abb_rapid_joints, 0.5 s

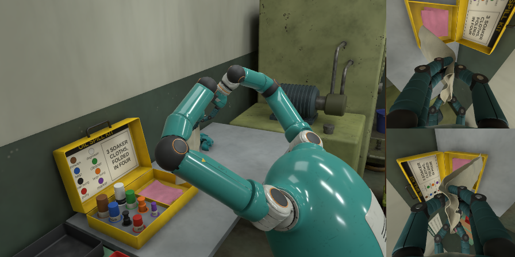R joints 148 68 -66 109 100 -88 -106, 481 -65 1219, 59 26 -76, -79 -1 -61, 0, tips 0 -7 145, 12 3 147, -12 2 146. L joints 153 66 -72 107 100 -86 -105, 483 53 1222, 60 -23 -76, 79 0 62, 0, tips 0 6 146, 12 -3 147, -12 -4 147. Torso joints 384. Base. Camera -151 946 1643, 51 -78 -37, -85 -53 -6
T_ROB_R: MoveAbsJ [148.0,68.1,-66.4,108.6,99.7,-87.9,-106.2], vmax, fine, tool0;
T_ROB_R: g_MoveTo 0.0;
T_ROB_R: Set_thumb [0.0,-7.5,145.2];
T_ROB_R: Set_index [11.5,3.2,147.0];
T_ROB_R: Set_middle [-11.5,2.2,146.0];
T_ROB_L: MoveAbsJ [152.9,65.7,-72.3,107.0,100.2,-86.4,-104.6], vmax, fine, tool0;
T_ROB_L: g_MoveTo 0.0;
T_ROB_L: Set_thumb [0.0,6.1,146.4];
T_ROB_L: Set_index [11.5,-3.2,146.9];
T_ROB_L: Set_middle [-11.5,-4.2,147.3];
Set_torso [384.1];
Set_base [0.0,0.0,0.0];

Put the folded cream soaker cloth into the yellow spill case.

T_ROB_R: MoveAbsJ [147.9,68.3,-66.3,108.8,99.8,-87.9,-106.2], vmax, fine, tool0;
T_ROB_R: g_MoveTo 0.5;
T_ROB_R: Set_thumb [0.0,23.6,124.2];
T_ROB_R: Set_index [11.5,-24.2,130.1];
T_ROB_R: Set_middle [-11.5,-21.0,131.5];
T_ROB_L: MoveAbsJ [153.0,65.6,-72.3,107.0,100.2,-86.5,-104.5], vmax, fine, tool0;
T_ROB_L: Set_thumb [0.0,-28.6,122.3];
T_ROB_L: Set_index [11.5,23.2,131.1];
T_ROB_L: Set_middle [-11.5,24.1,130.5];
Set_base [38.4,42.0,0.0];
